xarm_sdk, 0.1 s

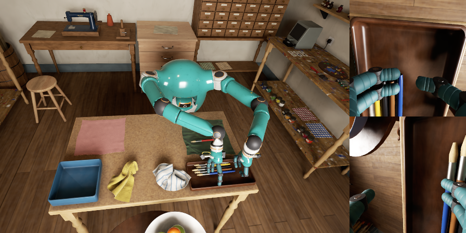R 684 73 78, 46 0 -89, -89 -5 -46, 102, tips 0 -59 145, 12 58 147, -12 61 146. L 640 230 42, 0 -1 -100, 100 3 0, 21, tips 0 20 130, 12 -18 131, -12 -18 131. Base. Camera 1189 -264 1000, -71 14 -69, 13 99 7
right.set_servo_cartesian([684.2, 72.9, 78.1, -152.5, -1.0, -87.6])
right.set_gripper_position(686)
right.move_thumb(0.0, -59.5, 145.4)
right.move_index(11.5, 58.1, 146.7)
right.move_middle(-11.5, 60.7, 146.3)
left.set_servo_cartesian([639.9, 229.8, 41.5, 179.8, 0.8, 91.6])
left.set_gripper_position(139)
left.move_thumb(0.0, 19.6, 129.8)
left.move_index(11.5, -18.2, 130.6)
left.move_middle(-11.5, -18.1, 130.6)
base.move(0.0, 0.0, 0.0)

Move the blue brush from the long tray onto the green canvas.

right.set_servo_cartesian([677.9, 57.2, 81.6, -155.3, -0.8, -88.2])
right.set_gripper_position(678)
right.move_thumb(0.0, -59.1, 145.1)
right.move_index(11.5, 57.8, 146.8)
right.move_middle(-11.5, 58.4, 146.3)
left.set_servo_cartesian([637.9, 231.5, 36.4, 179.8, 0.8, 91.2])
left.set_gripper_position(141)
left.move_thumb(0.0, 19.8, 129.8)
left.move_index(11.5, -17.6, 130.4)
left.move_middle(-11.5, -17.9, 130.6)
